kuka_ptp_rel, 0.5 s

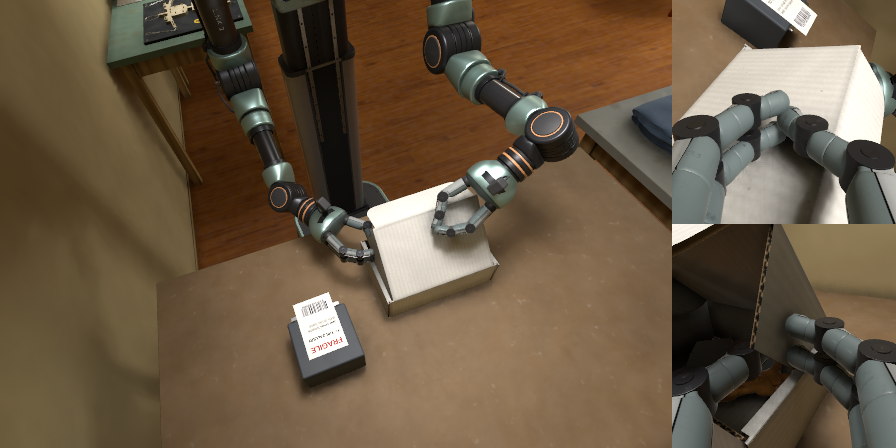R joints -16 -1 82 125 -35 -43, 495 -125 106, 88 47 -3, 47 -88 1, 5, tips 0 -13 146, 12 9 146, -12 9 146. L joints 22 -6 74 51 -91 37, 541 -1 178, 1 -83 -56, -86 -29 42, 0, tips 0 4 145, 12 -5 146, -12 -5 146. Torso joints 817. Base. Camera 856 -278 763, -56 14 -81, 38 92 -10

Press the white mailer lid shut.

R: PTP_REL {A1 -3.52, A2 -0.08, A3 2.91, A4 0.46, A5 -0.59, A6 -1.07}
R: GRIP(8.5)
R: SET_thumb({thumb_x 0.0, thumb_y 0.8, thumb_z -0.8})
R: SET_index({index_x 0.0, index_y 1.1, index_z 0.0})
R: SET_middle({middle_x 0.0, middle_y 0.8, middle_z 0.6})
L: PTP_REL {A1 -0.41, A2 0.00, A3 0.32, A4 -0.01, A5 0.04, A6 -0.11}
